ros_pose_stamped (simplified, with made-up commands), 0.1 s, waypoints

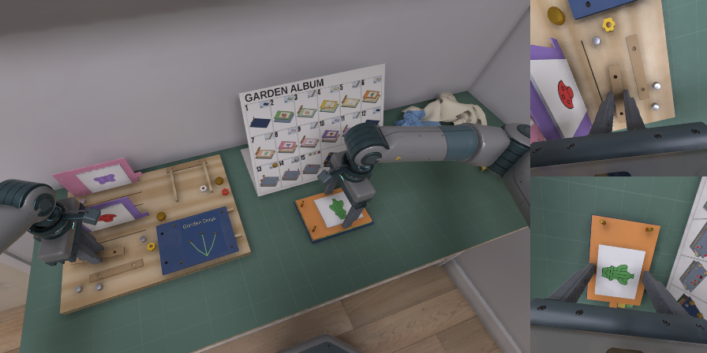R 526 -144 835, 0 -1 -100, 100 0 0, 99. L 591 487 836, 0 0 -100, -99 11 0, 19. Base. Camera 232 176 1522, 54 -19 -82, -32 -95 1
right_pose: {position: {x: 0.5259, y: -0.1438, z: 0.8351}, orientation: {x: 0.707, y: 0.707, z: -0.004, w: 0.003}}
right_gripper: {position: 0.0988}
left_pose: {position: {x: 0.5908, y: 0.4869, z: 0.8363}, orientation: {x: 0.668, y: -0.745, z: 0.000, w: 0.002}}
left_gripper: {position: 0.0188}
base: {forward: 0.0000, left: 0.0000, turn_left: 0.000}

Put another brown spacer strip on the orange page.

right_pose: {position: {x: 0.5198, y: -0.1995, z: 0.8630}, orientation: {x: 0.707, y: 0.707, z: 0.001, w: 0.002}}
left_pose: {position: {x: 0.5819, y: 0.4148, z: 0.8579}, orientation: {x: 0.590, y: -0.808, z: 0.001, w: 0.002}}
left_gripper: {position: 0.0000}
base: {forward: 0.0007, left: 0.0004, turn_left: -0.001}
